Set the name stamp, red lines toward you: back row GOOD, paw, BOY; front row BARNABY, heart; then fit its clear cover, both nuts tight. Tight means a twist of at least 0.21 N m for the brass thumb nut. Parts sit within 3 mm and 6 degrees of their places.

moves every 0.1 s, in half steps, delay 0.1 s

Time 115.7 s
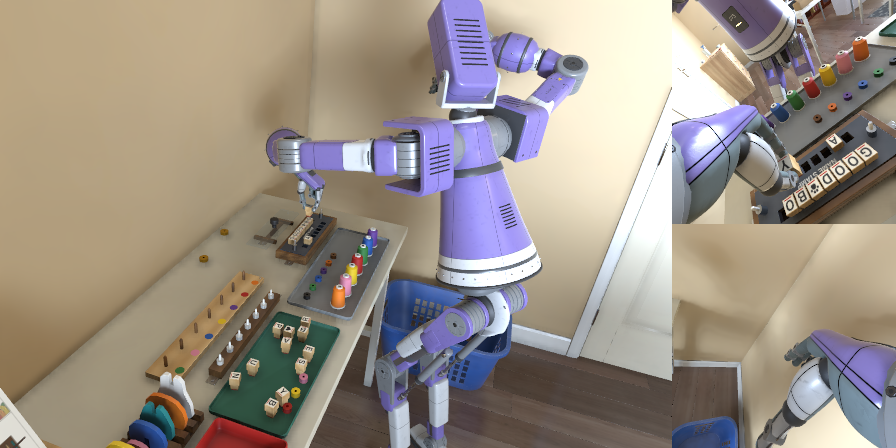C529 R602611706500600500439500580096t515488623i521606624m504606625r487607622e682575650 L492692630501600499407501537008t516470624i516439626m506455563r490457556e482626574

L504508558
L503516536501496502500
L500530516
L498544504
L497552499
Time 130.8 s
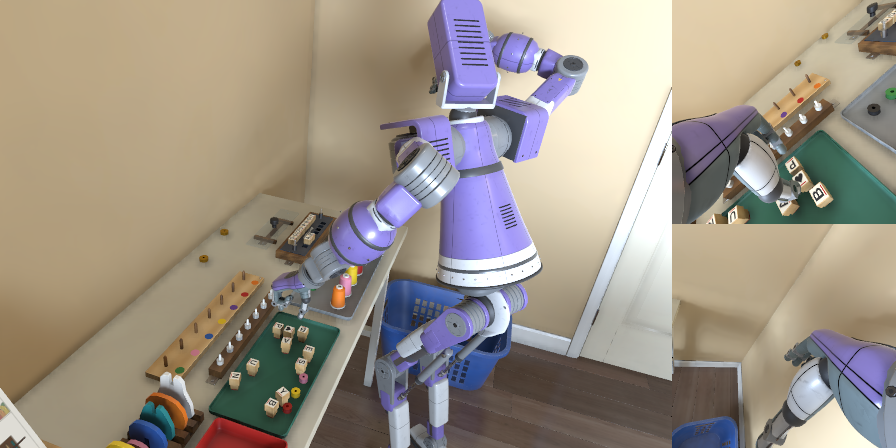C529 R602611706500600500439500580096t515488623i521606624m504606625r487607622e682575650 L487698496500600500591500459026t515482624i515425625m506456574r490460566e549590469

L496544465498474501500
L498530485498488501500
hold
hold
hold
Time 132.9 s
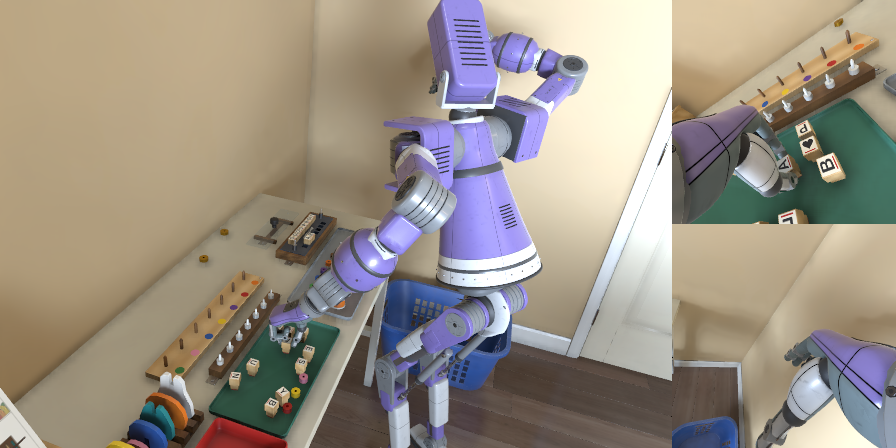C529 R602611706500600500439500580096t515488623i521606624m504606625r487607622e682575650 L486712486500600500599500483008t515471624i516439625m506456572r490459563e549603466

L500472500m500500497
L499446503m500500497r500500497
L502424520500508500500
L506416545500516500500m500500497r500499497
L507434582500530500500
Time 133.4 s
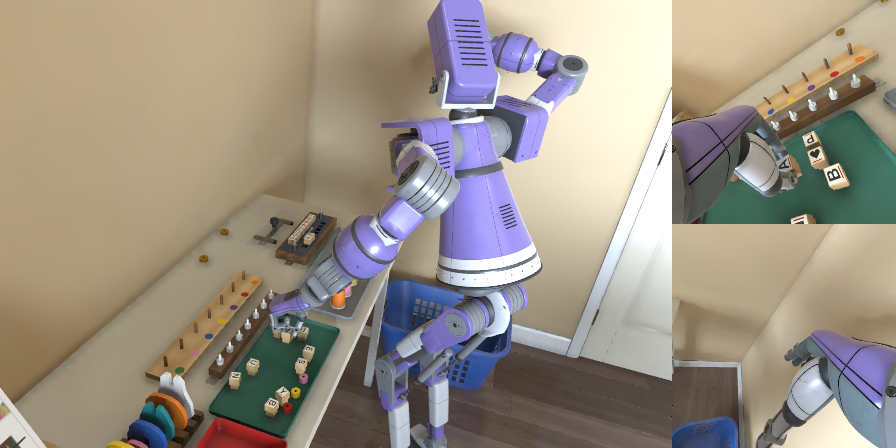C529 R602611706500600500439500580096t515488623i521606624m504606625r487607622e682575650 L486702488500600500598500481008t515471624i517439625m506456567r490459559e550593468

L509462613500540500500m500500497r500499498e455456518
L512484628500546500500
L512496628500546500500m500499498r500499499
L513500630502548499500
L513500630502548499500
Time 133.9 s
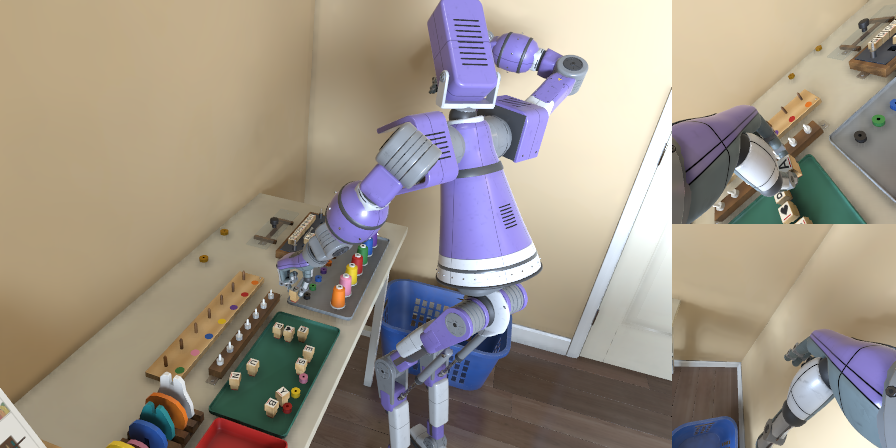C529 R602611706500600500439500580096t515488623i521606624m504606625r487607622e682575650 L489692515500600499586500449008t515471624i517439625m506455564r490458556e537582473

L512500628500546500500
L513500630500546500500
L513500630502546499500
L514500632502548499500
L510500627501546502500
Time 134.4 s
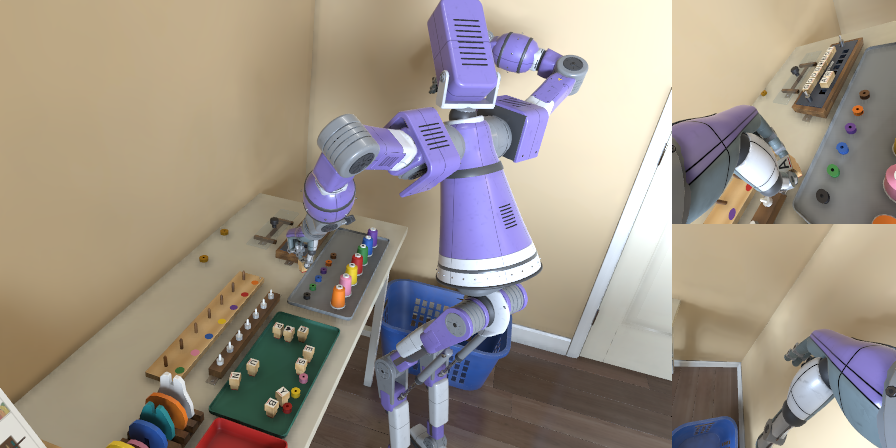C529 R602611706500600500439500580096t515488623i521606624m504606625r487607622e682575650 L492692549501600500558499418008t515471624i517439625m506455563r490457556e509584484

L512500628501546502500
L509500625503544501500e436562552
L508498623503544501500t503483495r500499500e449582540
L507496621501542502500
L508498619501542502500
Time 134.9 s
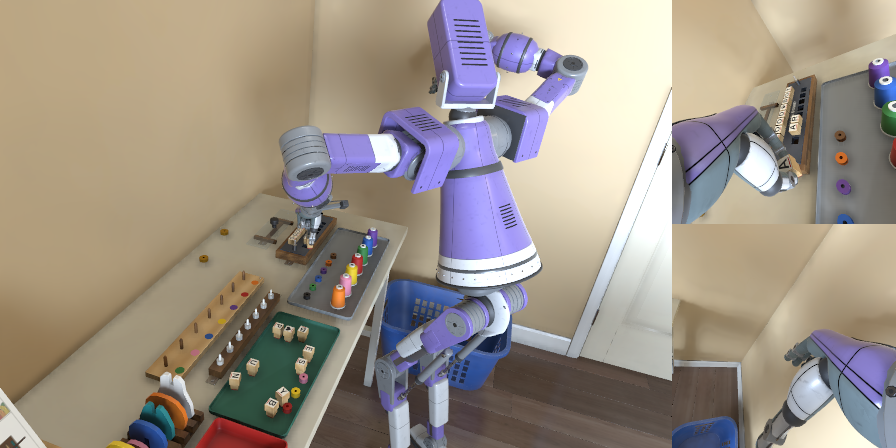C529 R602611706500600500439500580096t515488623i521606624m504606625r487607622e682575650 L494693581500600500521500402008t515471624i517439625m506455563r490457556e490598499

L509498620502544499500
L512496626502546499500
L516506621502544499500
L514524601501538502500
L509532574501528502500
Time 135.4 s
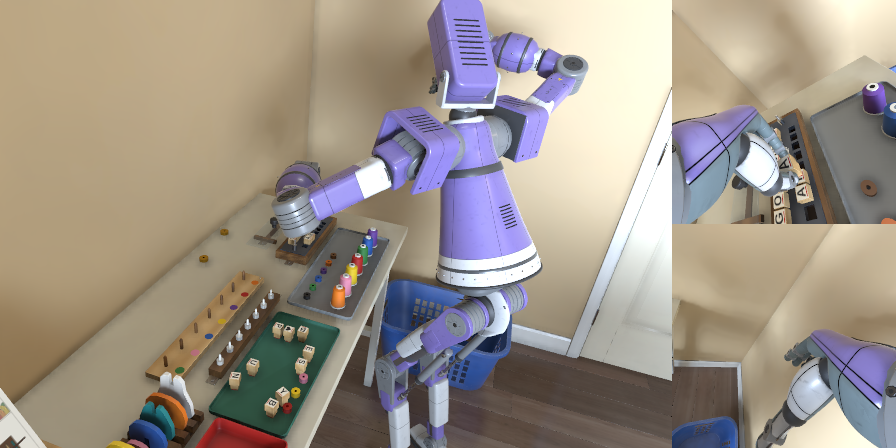C529 R602611706500600500439500580096t515488623i521606624m504606625r487607622e682575650 L497693612501600499483500401008t516471624i517439625m506455563r490457556e487640515

L507526547501518502500
L502530522
L500546507
L500544500
L502522499500500500500
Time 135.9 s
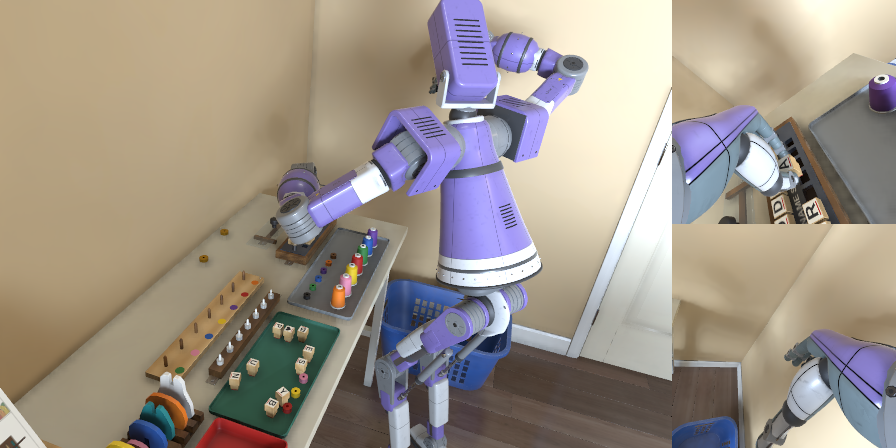C529 R602611706500600500439500580096t515488623i521606624m504606625r487607622e682575650 L498702624500600500469500405008t516471624i517439625m506455563r490457556e489652528

L500504500
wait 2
L500500500
hold
L500504500
L498506501
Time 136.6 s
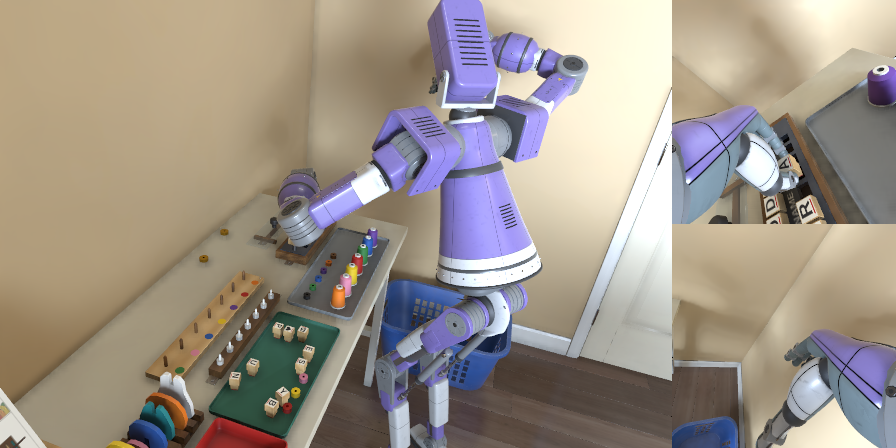C529 R602611706500600500439500580096t515488623i521606624m504606625r487607622e682575650 L498705624500600500469500405008t516471624i517439625m506455563r490457556e490653528

L498508501500498500500
L498510501
L500510500
L500510500
L500510500
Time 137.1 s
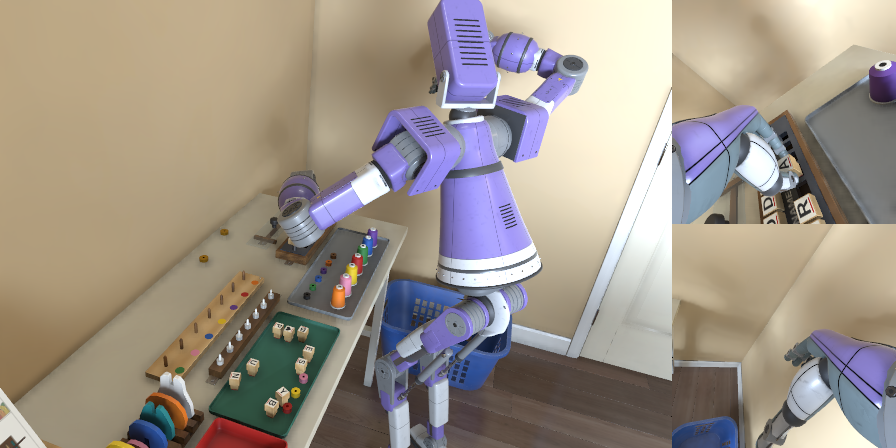C529 R602611706500600500439500580096t515488623i521606624m504606625r487607622e682575650 L498707624500600500470500405008t516471624i517439625m506455563r490457556e490653528

L500512500
L500512500
L500512500
L500510500
L502508499
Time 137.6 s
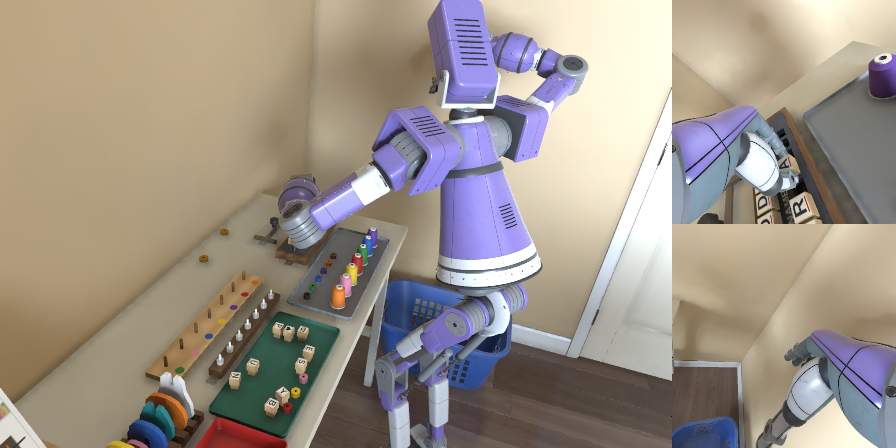C529 R602611706500600500439500580096t515488623i521606624m504606625r487607622e682575650 L498710624500600500470500405008t516471624i517439625m506455563r490457556e491654528

L500504500
L500502500
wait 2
L500502500t502487497i501511497
Lt500496499i500503499
Lt500501500i500499500
Lt500502500i500499500
L500500500t500502500i500498500
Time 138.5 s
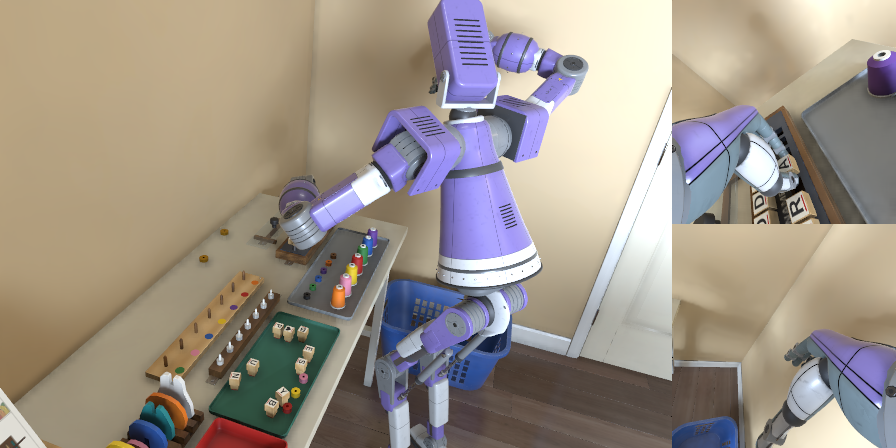C529 R602611706500600500439500580096t515488623i521606624m504606625r487607622e682575650 L498711624500600500470500405011t516472624i516438626m506455563r490457556e491655528

L500496500t500502500i500498500
L500484500t500506500i500493500m500500502r500501502
L499470498t500509500i500489500m500502504r500502505
L498448480500496500500t499507500i499491500m500500506r500503507
L495434456500490500500m500500506r500502506
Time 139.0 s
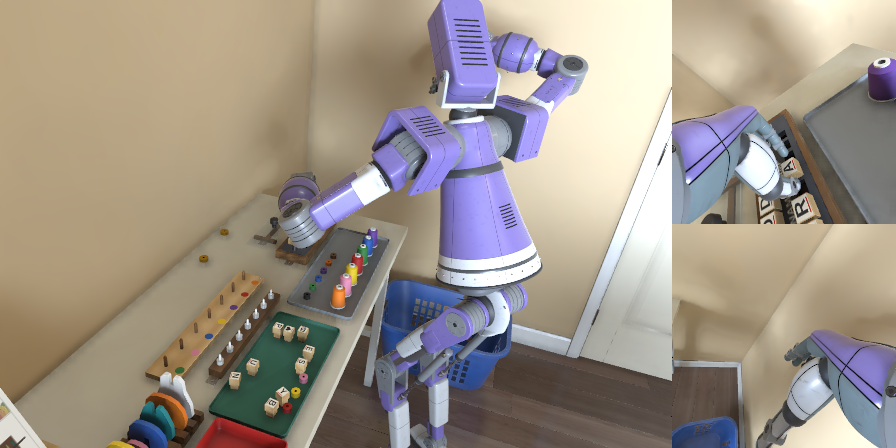C529 R602611706500600500439500580096t515488623i521606624m504606625r487607622e682575650 L498707623500600500470500405022t516480624i516428626m506456566r490458559e490654528

L491446419500480500500i499498500m500500506r500501505
L490472390500474500500m500501505
L490490373500472500500m500500502
L489498376500472500500m500500502
L491500387500476500500m500500501
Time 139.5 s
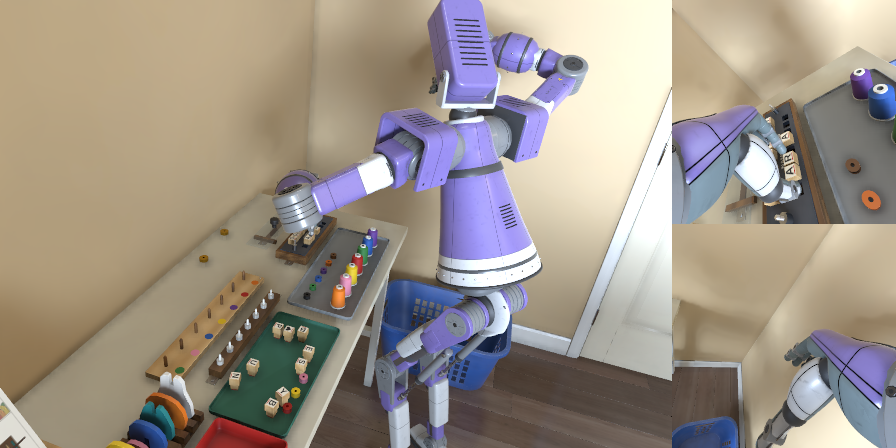C529 R602611706500600500439500580096t515488623i521606624m504606625r487607622e682575650 L496697599499600500489500401026t515482624i515425626m506456573r490460566e488631506

Re500500500 L491500396499478498500e503340489
L494500401499478498500e519388484
L491498407501478497500e535434465
L493500406499480498500
L493502402499480498500
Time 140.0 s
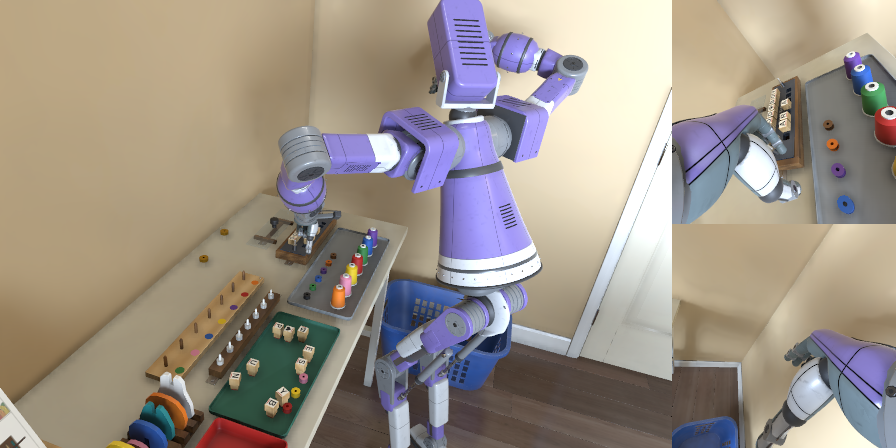C529 R602611706500600500439500580096t515488623i521606624m504606625r487607622e682575650 L493697573500600501509501400026t515482624i515425626m506456574r490460566e491596498

L492502393498476501500
L492502389498474501500
L492502381499474498500
L491504375499472498500
L491502372499472498500
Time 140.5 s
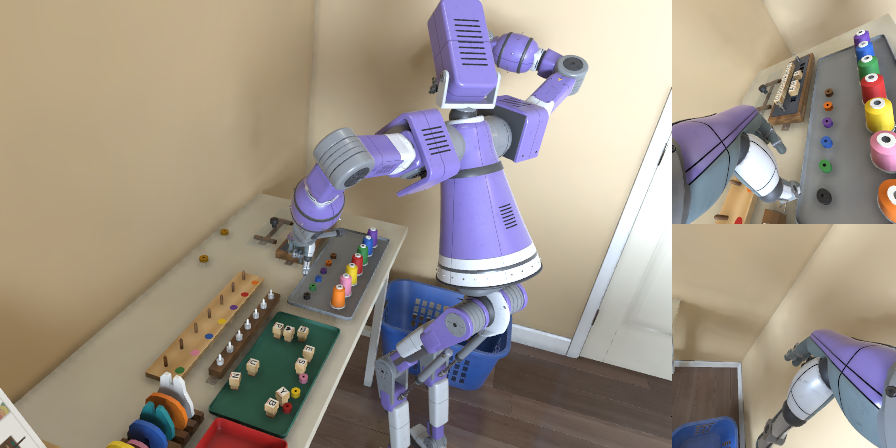C529 R602611706500600500439500580096t515488623i521606624m504606625r487607622e682575650 L491697544500600501530501405026t515482624i515425626m506456574r490460566e511590481

L491502372500472500500
L490500373498472501500
L490500373499472498500
L488500372499472498500
L488502374500472500500
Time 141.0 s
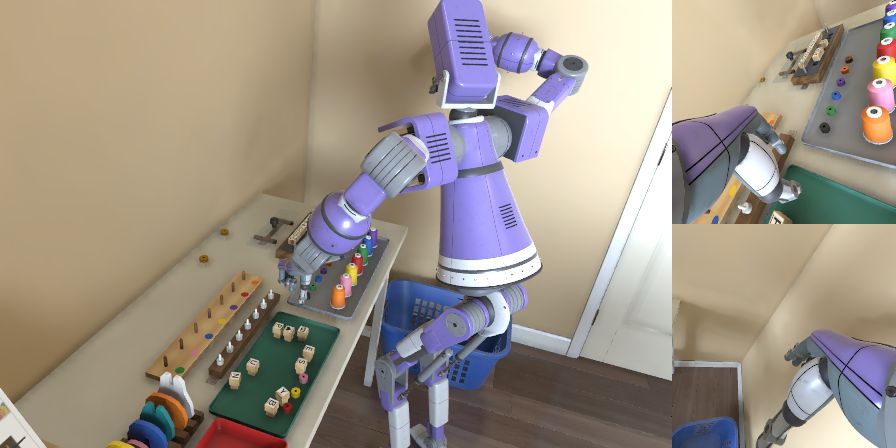C529 R602611706500600500439500580096t515488623i521606624m504606625r487607622e682575650 L489697512500600501553500415026t515482624i515425626m506456574r490460566e533588472

L488502374498470501500
L489500376498472501500
L490500373497472499500
L488500374499472498500
L488500374500472500500e512526493
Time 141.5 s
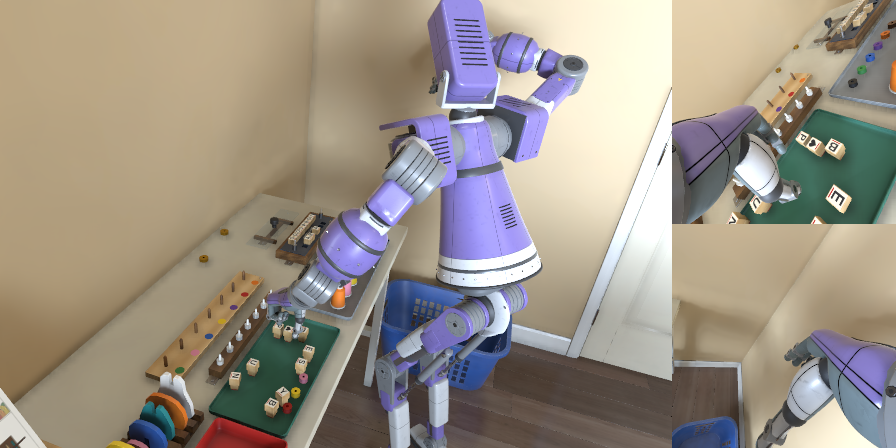C529 R602611706500600500439500580096t515488623i521606624m504606625r487607622e682575650 L487697479500600500573500431026t515482624i515425626m506456574r490460566e543589469

L488500374500472500500e508534490
L491500375498472501500e498536492
L490510382497472499500e487544494
L490528401497476499500e485560495
L492540424498482501500e488570496
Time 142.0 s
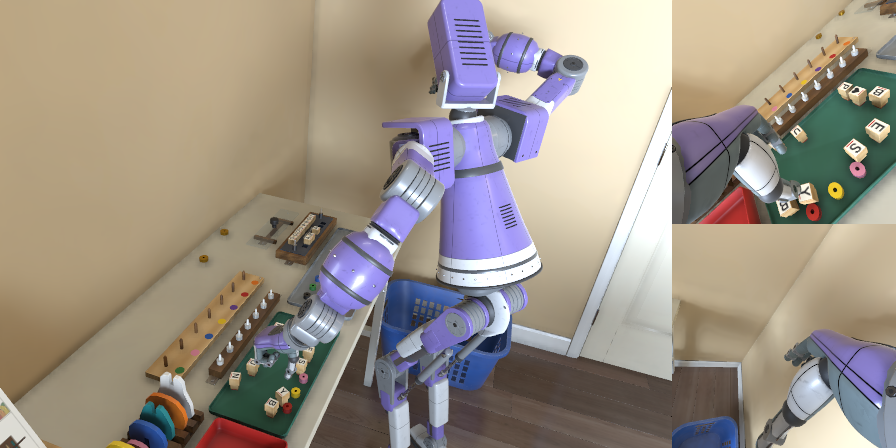C529 R602611706500600500439500580096t515488623i521606624m504606625r487607622e682575650 L484699448500600501587500452026t515482624i515425626m506456574r490460566e543598467

L495540449498490501500
L497530472498494501500
hold
L499504498
L500500500499500498500
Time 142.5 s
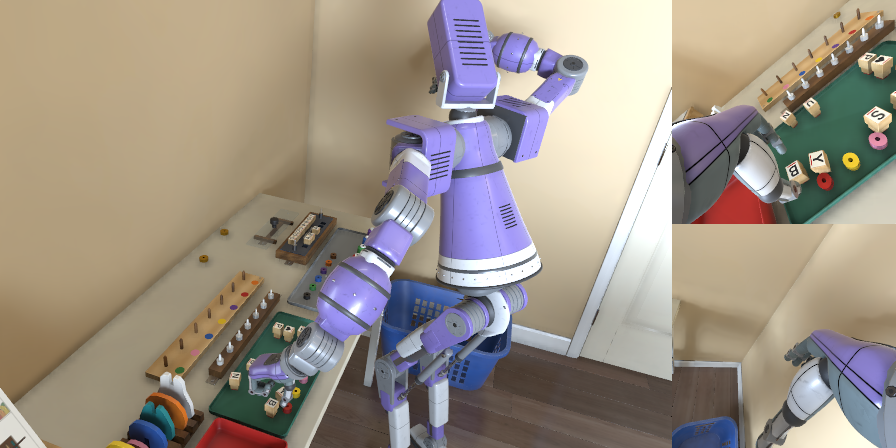C529 R602611706500600500439500580096t515488623i521606624m504606625r487607622e682575650 L483706438500600500591501458026t515482624i515425626m506456574r490460566e541611467

L500500500
hold
L500506500t500495500i500505500
L502520499
L503530501t500495500i500506500
